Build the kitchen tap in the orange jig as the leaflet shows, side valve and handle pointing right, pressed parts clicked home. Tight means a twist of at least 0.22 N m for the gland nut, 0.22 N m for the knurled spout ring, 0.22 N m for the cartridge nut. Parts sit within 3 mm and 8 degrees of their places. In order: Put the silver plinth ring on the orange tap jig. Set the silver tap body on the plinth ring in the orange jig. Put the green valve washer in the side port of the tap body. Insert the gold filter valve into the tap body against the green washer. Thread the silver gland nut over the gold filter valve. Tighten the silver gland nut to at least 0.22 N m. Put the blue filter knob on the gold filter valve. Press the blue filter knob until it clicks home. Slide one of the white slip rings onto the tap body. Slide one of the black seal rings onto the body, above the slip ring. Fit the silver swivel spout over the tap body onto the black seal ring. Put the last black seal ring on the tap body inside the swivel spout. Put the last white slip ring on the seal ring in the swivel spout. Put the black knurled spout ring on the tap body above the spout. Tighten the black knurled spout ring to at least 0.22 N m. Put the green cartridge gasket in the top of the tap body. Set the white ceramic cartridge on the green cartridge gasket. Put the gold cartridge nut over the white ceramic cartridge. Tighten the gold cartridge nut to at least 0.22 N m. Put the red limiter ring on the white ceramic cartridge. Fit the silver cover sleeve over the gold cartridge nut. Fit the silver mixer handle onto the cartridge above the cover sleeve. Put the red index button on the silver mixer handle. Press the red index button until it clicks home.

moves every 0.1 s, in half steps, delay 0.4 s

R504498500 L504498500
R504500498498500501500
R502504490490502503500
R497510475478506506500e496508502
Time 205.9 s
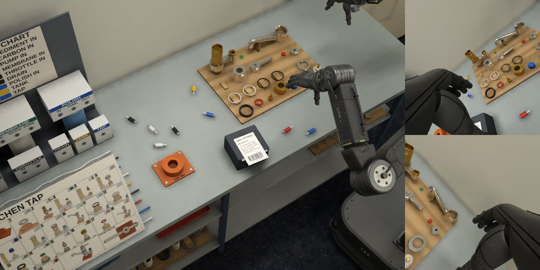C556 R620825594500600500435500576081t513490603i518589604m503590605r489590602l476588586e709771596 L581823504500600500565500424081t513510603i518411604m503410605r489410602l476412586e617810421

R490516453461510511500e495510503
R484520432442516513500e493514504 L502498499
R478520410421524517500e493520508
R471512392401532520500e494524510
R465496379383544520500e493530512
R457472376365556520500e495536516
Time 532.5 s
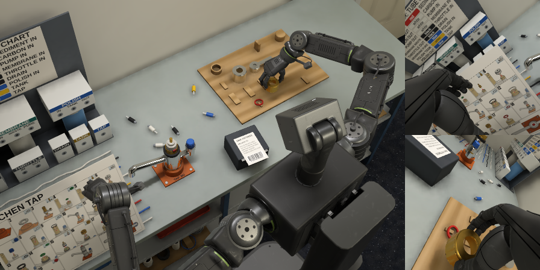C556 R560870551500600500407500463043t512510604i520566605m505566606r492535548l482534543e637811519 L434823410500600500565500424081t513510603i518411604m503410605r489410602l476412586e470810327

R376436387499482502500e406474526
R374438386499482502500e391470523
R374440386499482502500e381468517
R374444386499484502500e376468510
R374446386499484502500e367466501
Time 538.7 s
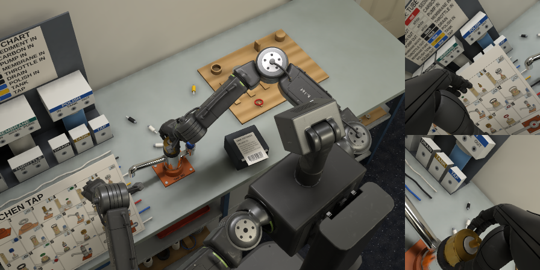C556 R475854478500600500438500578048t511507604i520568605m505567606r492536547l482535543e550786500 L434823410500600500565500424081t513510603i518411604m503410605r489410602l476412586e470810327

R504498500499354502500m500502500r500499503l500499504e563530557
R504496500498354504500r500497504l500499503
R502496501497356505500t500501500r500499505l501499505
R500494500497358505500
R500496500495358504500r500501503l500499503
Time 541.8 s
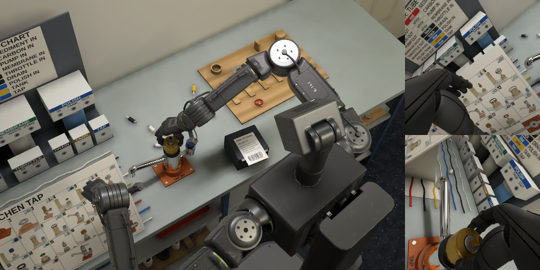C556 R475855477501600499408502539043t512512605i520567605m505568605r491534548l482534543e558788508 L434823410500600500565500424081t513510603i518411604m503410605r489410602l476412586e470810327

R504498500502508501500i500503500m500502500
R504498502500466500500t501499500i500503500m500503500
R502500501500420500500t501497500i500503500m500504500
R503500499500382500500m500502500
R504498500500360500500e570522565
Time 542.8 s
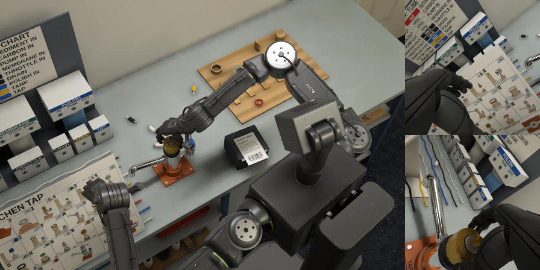C556 R475855477503600500402502519053t512506605i520572605m505572605r492534548l482534543e560790510 L434823410500600500565500424081t513510603i518411604m503410605r489410602l476412586e470810327

R502498501496354503500r500500502e452590475
R504498497494362503500t500504500i500496500m500496500l500500502
R503496495494394503500t500505500i500494500m500495500e438536454
R503496495494432503500m500495500
Rt500504500i499500500m500501500
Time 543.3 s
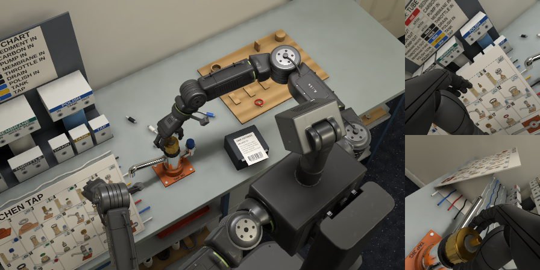C556 R475855478502600503427503432053t512506605i520572605m505572605r492534554l482533549e561805513 L434823410500600500565500424081t513510603i518411604m503410605r489410602l476412586e470810326

Rt500504500i499499500m500499500
Rt500511499i499495500m500495499r500500498l500500498
Rt501517497i500491499m500491498l501500498
Rt501518497i500491499m500490498r500500497
Rt500519497i500490499m500490498l501500498
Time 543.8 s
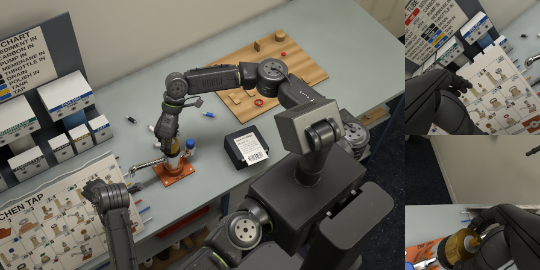C556 R475855477500600500467499406047t513510605i520569605m505569605r492534555l482533550e554810507 L434823410500600500565500424081t513510603i518411604m503410605r489410602l476412586e470810327

R503498499500504500500r500500498
R503498499500518500500i499491499r500500498l500500498
R503498499500540500500r500500498l500500498
R503498499503576499500e545470535
R502498501502608501500r500500498l500501498
R502498501500626500500e551410528
R503498499498632504500
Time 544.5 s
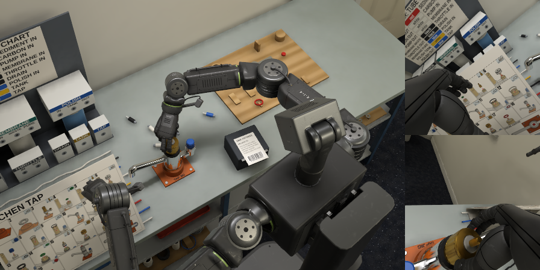C556 R475855477500600500463500407043t512511605i521567605m505567605r492533551l482533546e555809508 L434823410500600500565500424081t513510603i518411604m503410605r489410602l476412586e470810327

R504498500496630503500r500501499l500501499e513392489
R505498498496628503500e498434483
R503498499496632503500
R502498501498640504500
R502498501502644505500t504519497r500501499l500501499
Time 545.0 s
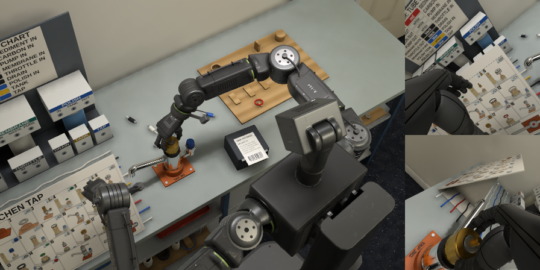C556 R475855477501600502410502456043t512511605i521567605m505567605r492533549l482534544e563793513 L434823410500600500565500424081t513510603i518411604m503410605r489410602l476412586e470809326

R502498501503642504500e428480431
R502498501504618502500t501510499i499495500m500495499
R502498501502584501500t499500500i501500500m500501500r500499501l500499501
Rt499500500i500501500e472514476
R504498500502516501500t500499500i500502500m500502500e488520496
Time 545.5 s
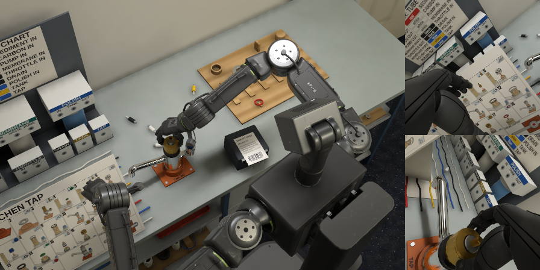C556 R475855477501600499410501544043t512511605i521567605m505567605r492535548l482535543e556787505 L434823410500600500565500424081t513510603i518411604m503410605r489410602l476412586e470810327

R504498500501476498500t501499500i499503500m500502500
R504498500501430498500t501498500i500503500m500503500
R503500499500390500500t500497500i500503500
R504500500500364500500e570522565
R504498500499354502500t501499500m500501500r500500503l500500502
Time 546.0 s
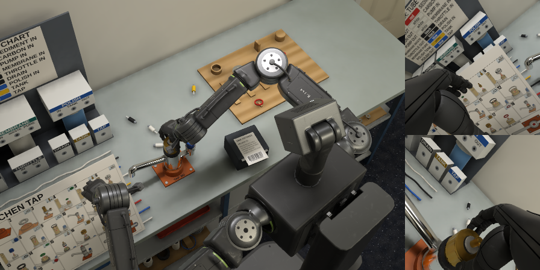C556 R475855477500600500437500578048t510509605i521568605m505569605r492534548l481534544e551788501 L434823410500600500565500424081t513510603i518411604m503410605r489410602l476412586e470809327

R504496500499354502500i499501500r500499503l500500503
R502496501498356504500r500499503l500499502
R499494502497358505500r500501503l500500501
R499496502495358504500r500501504l501499503
R499496502495354504500
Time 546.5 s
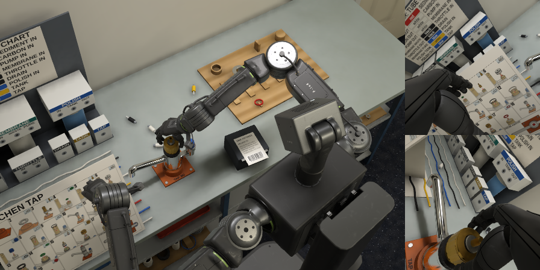C556 R475855477502600501401502513053t511506605i521572605m505572605r492534550l481534545e562792512 L434823410500600500565500424081t513510603i518411604m503410605r489410602l476412586e470809327

R501498498494358503500t501503500i500497500m500497500l501499503e432566453
R503496495494390503500t501505500i500495500m500495500
R504496493495428502500l500500501
Rt500504500i500501500m500495500
Rt500501500i500499500m500500501
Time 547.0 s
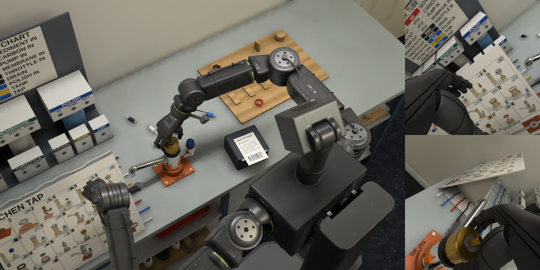C556 R475855478502600502432503427053t512506605i520572605m505572605r492534555l482533549e559808511 L434823410500600500565500424081t513510603i518411604m503410605r489410602l476412586e470810326

Rt500509500i500496500m500497500r500500499l500500499
Rt500516498i499492499m500494498r500500497l500500498
Rt500519497i499492499m500491498
Rl501500498
R503498499500504500500t500519497i499491499m500490498r500500498l501501498
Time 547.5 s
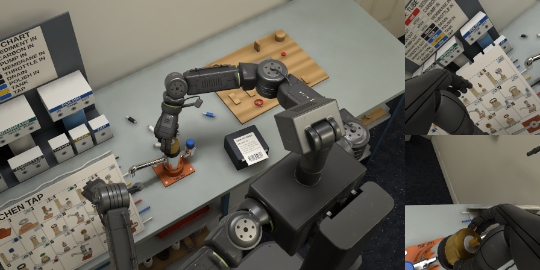C556 R475855477500600500467500406047t513509605i520569605m505568606r492534555l482533550e554810507 L434823410500600500565500424081t513510603i518411604m503410605r489410602l476412586e470809326

R503498499499516502500r500500498
R503498499500536500500r500500498l500500498
R502498501502572501500r499500498l500500498e544472536 Le497500501
R502498501502606501500
R502498501499626502500i499492499r500500498l500500498e555414533
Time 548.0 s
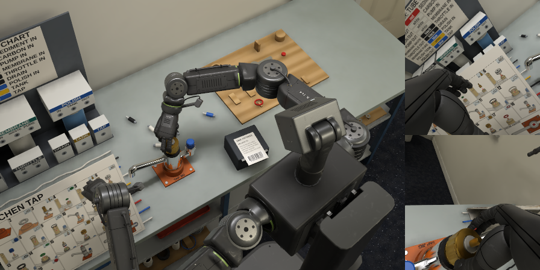C556 R475855477500600500465500406044t513511605i520567605m505567605r492534551l483534547e554810507 L434823410500600500565500424081t513510603i518411604m503410605r489410602l476412586e470809326

R503498499498632504500
R504500500496632503500e515394492
R504500500496630503500e496414478
R503498499498634504500r500501499l500501499
R503498499500642504500
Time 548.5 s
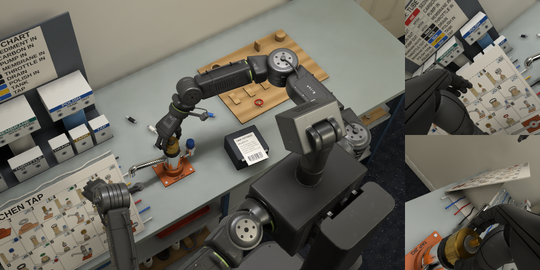C556 R475855477501600502415502447044t513511605i520567605m505567605r492534549l482533544e563799513 L434823409500600500565500424081t513510603i518411604m503410605r489410602l476412586e470810326

R502498501500646504500
R502498501502642505500e430488435
R502498501503618504500t501510499i499496500m500495499
R502498501502584501500t500501500i500501500m500501500
Rt500499500e473518479
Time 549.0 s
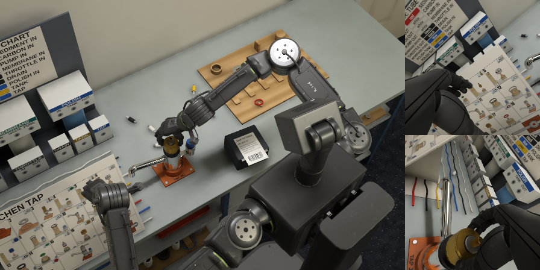C556 R475855477502600500403502525043t511511605i520567605m505567605r492535547l482534543e561787509 L434823410500600500565500424081t513510603i518411604m503410605r489410602l476412586e470809327

R504498500501516498500t500499500i500502500m500502500
R504500500501476498500t501499500i500503500m500502500
R504500500500430500500t501498500i500503500m500503500
R503498499500390500500t500497500i500503500m500503500
R504498500500364500500t500498500
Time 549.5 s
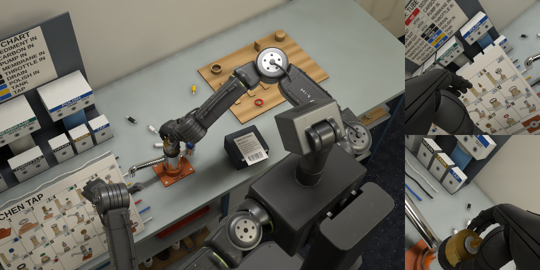C556 R475855477500600500438500578047t511508605i520568605m505569605r492535547l482534543e550787500 L434823410500600500565500424081t513510603i518411604m503410605r489410602l476412586e470809327

R504498500500354500500r500500502l500500501e565526558
R504498500499352502500t501500500l500499504
R502496501498356504500r500499505
R499494502497358505500r500499503
R499496502495358504500
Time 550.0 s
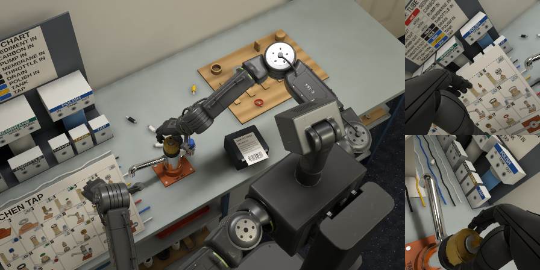C556 R475855477502600500403502523054t511506605i520572605m505572605r492535548l482534543e560790510 L434823410500600500565500424081t513510603i518411604m503410605r489410602l476412586e470809327

R500496500494354503500r500500502l500500501
R504498497494358503500t501502500i500497500m500497500r499500504l500499503e433568456
R503498495494390503500t501504500i500495500m500495500
R503496495494430503500t500504500i500495500m500495500r500500502
R504496497496464503500t500504500i500501500m500495500
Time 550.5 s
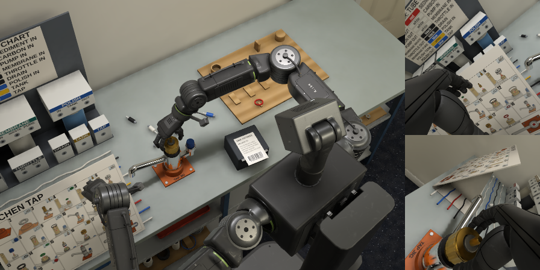C556 R475855478502600503425503434054t512506605i520572605m505572605r492534552l482533547e561805513 L434823410500600500565500424081t513510603i518411604m503410605r489410602l476412586e470809326

Rt500499500i500502500m500495500
R504498500t500504500i500497500m500498500
Rt500511499i499492500m500495499r500500498l501501499
Rt501518498i499490499m500492498l501501498
Rt500518498i499491499m500491498r500500497
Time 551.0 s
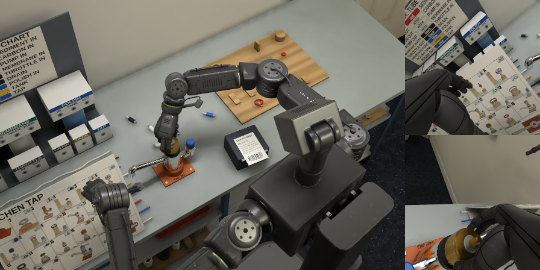C556 R475855477500600500467500406048t513509605i520570605m505567606r492534556l482532550e554810507 L434823410500600500565500424081t513510603i518411604m503410605r489410602l476412586e470810327

R503498499500504500500t500519497i499490499m500490498l500500498
R503498499500516500500r500500498l500500498
R503498499500538500500r500500498
R502498501502574501500r500500498l500500498e542470535
R502498501502606501500
R504498502500626500500r500500498l500501498e551414531
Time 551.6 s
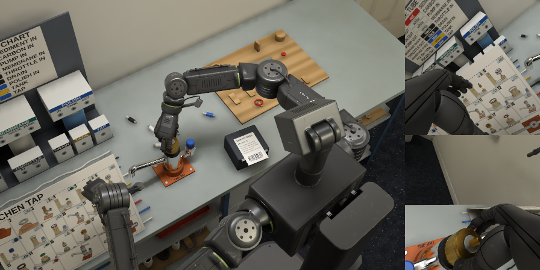C556 R475855477500600500465500406044t513510605i520566606m505566605r492534552l482533547e554810507 L434823410500600500565500424081t513510603i518411604m503410605r489410602l476412586e470810327

R504498500498632504500
R504498500496630503500e514390489
R504500500498628504500r500501498l500501499e498428483
R504500500498630504500e480468478
R503498499498638504500
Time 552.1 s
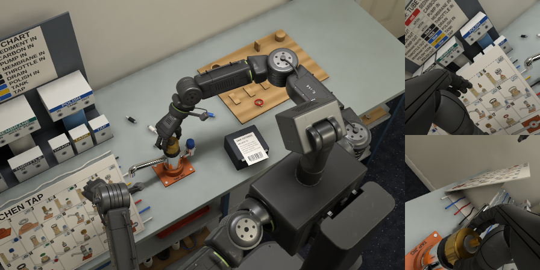C556 R475855477501600502415502447044t513510605i520566606m505566605r492534549l482534544e563799513 L434823409500600500565500424081t513510603i518411604m503410605r489410602l476412586e470809326

R502498501500644504500e441484449
R502498501501642503500i499490498m500489497r499501499e427472428
R503498499504622502500t501510499i499494499m500494499r500501500
R503498499504586502500t500501500i500499500m500499500r500499500
R504498500502550501500t501500500i500502500m500501500r500499500
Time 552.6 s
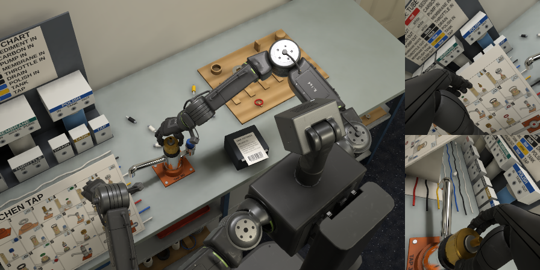C556 R475855477501600499406501533043t512511605i520566606m505567605r492534548l482535543e559789509 L434823410500600500565500424081t513510603i518411604m503410605r489410602l476412586e470809327

R504498500500518500500t501499500i500502500m500502500e488510492
R504498500501480498500t501499500i500503500m500503500
R503500499501434498500t500498500i500503500m500503500
R503498499500394500500t500497500i500504500m500504500
R504498500500366500500e568518564
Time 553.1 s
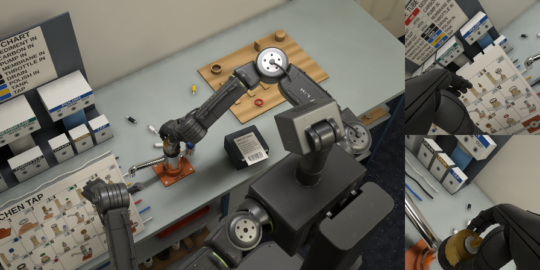C556 R475855477499600500438500578047t512508605i520568605m505568605r492534547l482535543e550787500 L434823410500600500565500424081t513510603i518411604m503410605r489410602l476412586e470810327

R504498500500356500500t500499500r500500503l500500502
R504498500499356502500t501500500r500499503l500498504
R502496501498360504500t501501500r500500505l500499503
R499496502497362505500r500500504l501498503
R499494502495360504500m500499500r500500503l501499503
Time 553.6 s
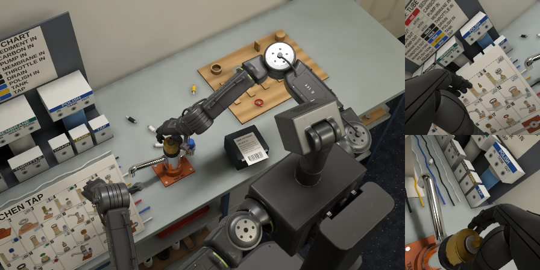C556 R475855477502600500403502525054t512505605i520572605m505573605r492534548l482535544e560790509 L434823410500600500565500424081t513510603i518411604m503410605r489410602l476412586e470810327

R499496502495356504500
R503498499494354503500t500502500i499498500m500498500r500500502l500500502e438574459
R503498495494382503500t500505500i499495500m500495500
R503496495494420503500i500495500m500495500
R505496496t500504500i500501500m500495500
